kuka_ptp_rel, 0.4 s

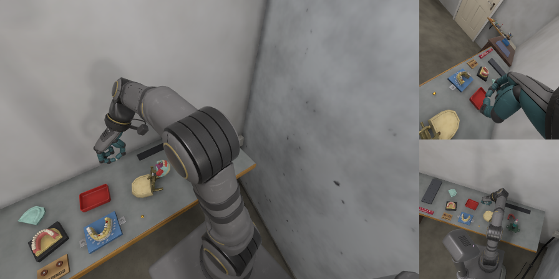R joints -9 11 -8 98 40 72 -98, 443 115 227, 0 -1 -100, 8 100 -1, 0, tips 15 31 91, 17 45 92, 6 37 56. Torso joints 537. Base. Head -39 48. Camera 1 109 688, 52 -43 -74, -63 -78 0

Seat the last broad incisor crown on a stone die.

PTP_REL {A1 -6.08, A2 11.36, A3 8.34, A4 -5.28, A5 -6.75, A6 5.45, A7 -18.19}
GRIP(0.5)
